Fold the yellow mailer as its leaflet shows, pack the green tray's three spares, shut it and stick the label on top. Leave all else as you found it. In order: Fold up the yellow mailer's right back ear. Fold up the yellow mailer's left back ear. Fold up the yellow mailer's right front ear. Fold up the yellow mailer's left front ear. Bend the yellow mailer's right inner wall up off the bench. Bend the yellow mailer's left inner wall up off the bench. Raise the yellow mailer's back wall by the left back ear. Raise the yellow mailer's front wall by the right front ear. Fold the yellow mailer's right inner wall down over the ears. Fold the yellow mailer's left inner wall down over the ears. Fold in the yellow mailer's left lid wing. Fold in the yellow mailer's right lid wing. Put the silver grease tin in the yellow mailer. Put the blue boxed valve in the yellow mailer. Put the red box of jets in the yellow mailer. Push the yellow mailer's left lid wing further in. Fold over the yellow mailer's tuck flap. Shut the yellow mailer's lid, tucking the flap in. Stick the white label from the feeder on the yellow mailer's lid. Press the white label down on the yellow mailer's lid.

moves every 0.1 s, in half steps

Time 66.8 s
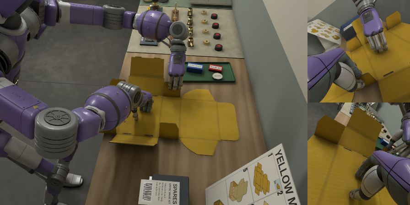C545 R489699434500600499542501591036t516519626i521569626m504570626r488569622e446627350 L520690462495599491501510600000t515463624i521449626m504446624r487446622e459643517

Rt501504500 L502500500498500500500r501503499
Rt501505500i500505501 L490494500498500494500t502485495
Rt501505500i500503501 L476488499499500486500
Rt500506500 L474490501499500480500i499509497m501502499
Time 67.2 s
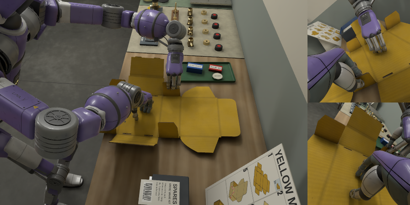C545 R489700433500600499542501591035t516520625i521571625m504568625r488569622e446627350 L518689462500599490502510599000t514462624i521449625m504447624r488446622e457644522

Rt500507499i500502501 L476494501497500476500
Rt500508499 L476496501497500474500
Rt500510499i500501501 L476498501497500474500
L476500501497500474500
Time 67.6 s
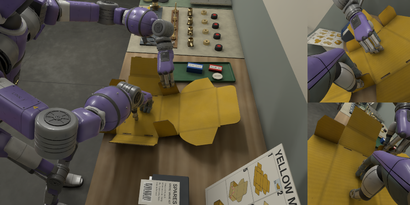C545 R489700433500600499542501591035t516520625i521571625m504568625r488569622e446627350 L514687462520597488504511599000t513462624i521450626m505447624r488446622e449646534

Rt499512499i500500501 L474504501497500472500
Rt499513498i500499501 L472506501497500474500e460502544
Rt499514498 L466510502497502476500t505485495m500501500e460500542
Rt499515497i500498500 L460516502497502486500e464502536
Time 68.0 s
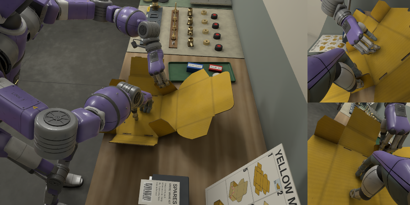C545 R488699433500600500542500591035t516520625i521571626m504568625r488569622e445627350 L509687462540591487507512599000t513462624i521450626m505447624r488446622e441647542

Rt499516497 L454522500498500496500
Rt499517497i500497500 L456530500500500500500t507485495
Rt499517497 L460536502
Rt499518496i500495500 L464542502
